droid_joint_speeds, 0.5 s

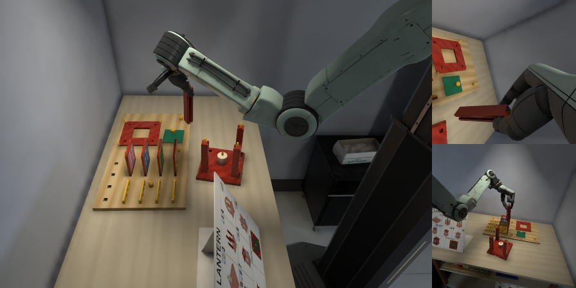R joints 32 27 90 -48 -99 20, 474 -433 335, -48 -15 -86, 23 -97 5, 9, tips 19 35 148, 21 71 150, 8 54 75, -14 51 67. Torso joints 828. Base. Camera 648 402 846, -24 -71 -66, -96 29 3

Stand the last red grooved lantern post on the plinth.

[0.13, 0.11, -0.32, -0.11, -0.30, 0.53, 1.00, 0.000, 0.000, 0.000, 0.000, 0.000, 0.000, 0.000, 0.000, 0.000, 0.000, 0.000, 0.000, 0.000, 0.000, 0.000, 0.000]
